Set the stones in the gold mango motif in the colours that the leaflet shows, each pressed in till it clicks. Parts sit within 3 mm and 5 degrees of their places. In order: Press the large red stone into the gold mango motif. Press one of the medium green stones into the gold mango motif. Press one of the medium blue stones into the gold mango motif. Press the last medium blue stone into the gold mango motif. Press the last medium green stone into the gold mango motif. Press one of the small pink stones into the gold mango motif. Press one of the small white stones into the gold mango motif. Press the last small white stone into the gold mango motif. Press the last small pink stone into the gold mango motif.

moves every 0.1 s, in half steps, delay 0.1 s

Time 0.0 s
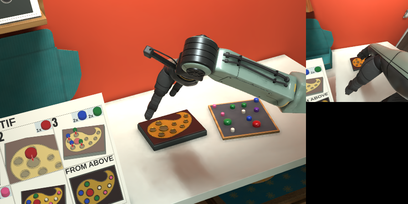C530 R491659527451586512523500597115t519487648i527625649m505626650r484626645e594647501

hold
Rm500498500
Ri497500500m500477498r500488501
Ri495500500m501448482r500451492
Ri493500499m502437455r502431465
Rm502456451r503443438
Rm502482467r504475447
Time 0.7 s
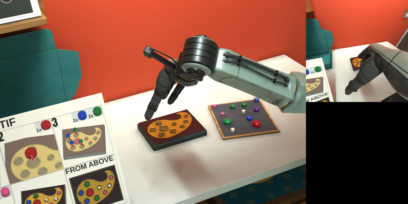C530 R491659527451586512523500597086t519487647i521622649m506561616r484561621e594647501

Rm501496487
Rm500499493r500500492
Ri500501500m500500494
R521502507500502500500t500503501i500497500
R554506518503504501500t500507501i500493500
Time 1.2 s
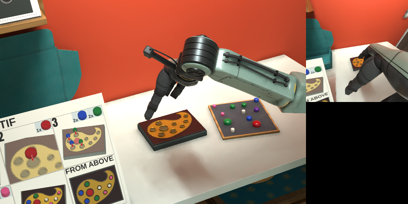C530 R492659527451586512523500597081t520487648i520621650m508553590r487548580e594647501

R578514527504504500500t500510501i500491500
R587524531504506500500t500510500i500491500
R587530531504506500500t500510500i500491500
R585532532504506500500t500510500i500490498
R584532530504508500500t500510500i500489492
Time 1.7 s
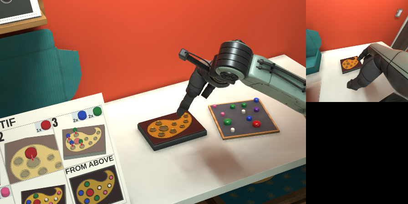C530 R514665535451585517527497596058t520502649i520606650m508553590r487548580e610658504

R584532530504508500500t500510495i501490487
R587534531506506499500t500511488i502491484
R587534531506506499500t501509484i502492489
R584534530504506500500t502507486i502491495
R581534529504506500500t502507492i501491499
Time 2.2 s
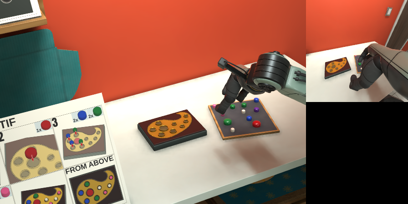C530 R538674543451584523533493594031t521520635i522588631m508553590r487548580e633668508

R583534528504508500500t501509496i501494499
R584534530504508500500t500510499i500497500
R584536530504506500500t500501500i501496498m500500499r500500499
R581536529504506500500t500494500i500499500m500500501r499500500
R559524520t500496499m500500501r499500500
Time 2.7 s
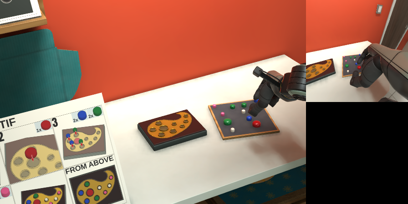C530 R561683552452583529538490592018t522529629i524579630m508553589r487548579e658671511

R524510508t500503499r500500501
Rr501500500
Rt500505500
Rt500503499i500497499m500500499r500500499
Rt501509497i501491496m500500496r500500497
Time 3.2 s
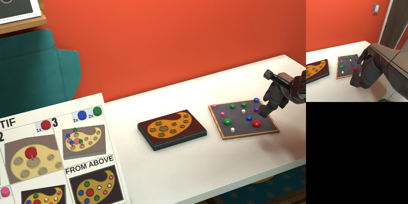C530 R566686554453583531539489591016t522531628i523579630m508552590r487548580e667671511

R502502504499500498500t500501500i500501500m500500499r500500501
R504516522496496493500m500500501r500500501
R504530540495492485500
R504532545491490478500
R504530545488488475500
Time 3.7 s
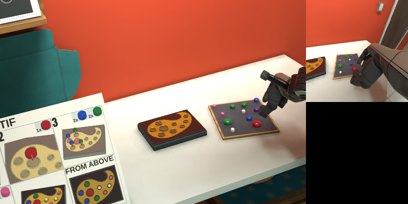C530 R567690560459587526534489593014t522533628i523580630m508552589r487548580e667671511

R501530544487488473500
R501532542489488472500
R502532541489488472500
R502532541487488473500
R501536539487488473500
